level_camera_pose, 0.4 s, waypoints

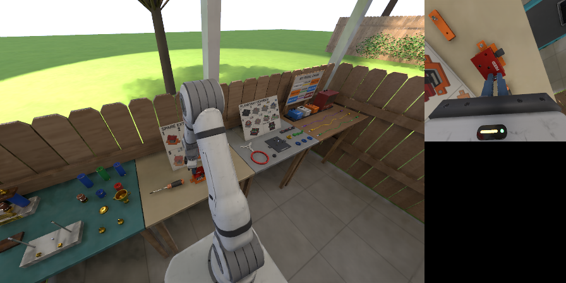R -108 680 530, 0 100 0, 4 0 -100, 8. Base. Camera 768, 0 65 76, 100 0 0
R473670383500600500504500400008 B500500500

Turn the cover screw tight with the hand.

R473670383501600499419500441000
